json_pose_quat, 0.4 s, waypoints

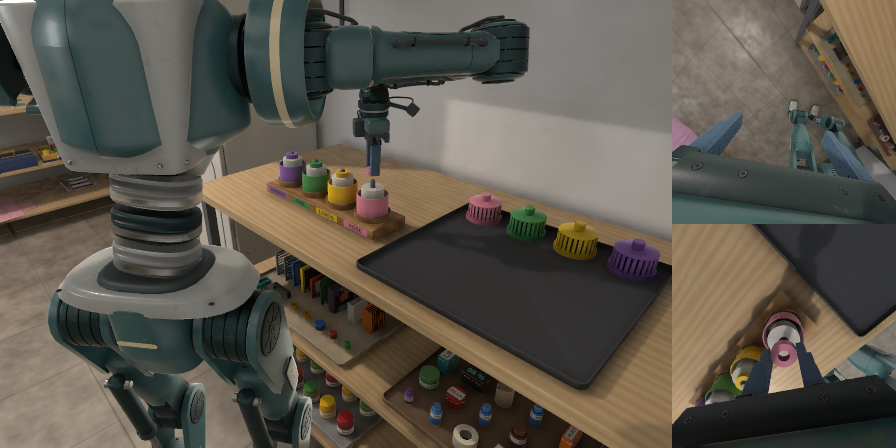R 399 -295 152, 0 0 -100, -96 -29 0, 33. L 302 284 257, 0 0 -100, 0 -100 0, 110. Base. Camera -576 -379 502, 88 16 -45, 16 -99 -2
{"right": {"position": [0.399, -0.295, 0.152], "rotation": [0.001, 0.804, -0.595, -0.001], "gripper": 0.033}, "left": {"position": [0.302, 0.284, 0.257], "rotation": [0.000, 1.000, 0.000, 0.000], "gripper": 0.110}, "base": [0.000, 0.000, 0.000]}

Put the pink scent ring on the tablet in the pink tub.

{"right": {"position": [0.399, -0.295, 0.124], "rotation": [0.001, 0.801, -0.599, -0.001], "gripper": 0.027}}
